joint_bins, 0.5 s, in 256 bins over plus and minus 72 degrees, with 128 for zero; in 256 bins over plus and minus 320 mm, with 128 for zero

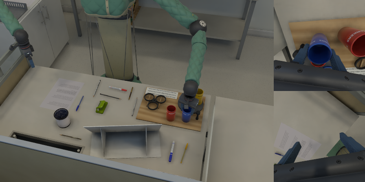R joints 72 77 -95 124 -107 73 -79, 563 -423 221, 0 0 -100, -78 -63 0, 110. L joints 27 57 -32 78 62 -84 -16, 742 668 91, -1 0 -100, -38 -93 0, 56. Torso joints 836. Base. Camera 1947 601 1519, -67 -14 -72, -17 98 -3

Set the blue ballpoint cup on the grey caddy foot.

128 128 128 128 128 128 128 255 127 132 132 135 130 123 144 108 128 128 128 128
